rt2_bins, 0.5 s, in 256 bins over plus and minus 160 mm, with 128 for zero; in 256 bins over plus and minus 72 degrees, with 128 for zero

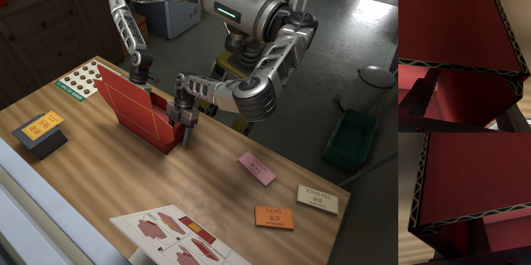R 458 -150 24, 49 9 -87, -19 98 0, 9. L 411 86 30, 44 21 -87, -19 97 14, 62. Base. Camera 687 496 699, -41 -45 -79, -74 67 1

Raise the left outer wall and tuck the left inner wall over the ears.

0 128 128 128 128 128 128 255 128 129 128 129 127 128 214 128 128 128
